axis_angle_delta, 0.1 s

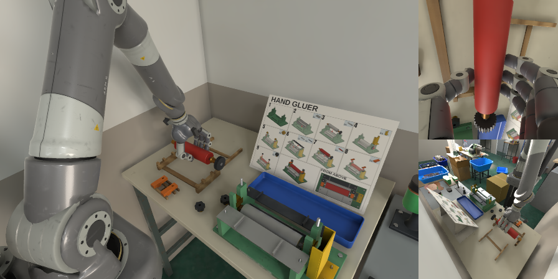R 587 196 944, 28 -1 -96, 96 -8 28, 43, tips 0 -34 175, 30 33 178, 0 33 178, -30 32 177. Base. Camera 16 -368 1518, 64 54 -55, 59 -80 -10

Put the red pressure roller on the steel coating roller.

position: -0.6 -2.7 4.6; rotation: 0.99 -0.12 0.00 2.1; gripper: 2.9; thumb: 0.0 2.6 -0.9; index: 0.0 -1.4 -0.4; middle: 0.0 -1.5 -0.4; ring: 0.0 -1.3 -0.4
base: 0.0 0.0 0.0
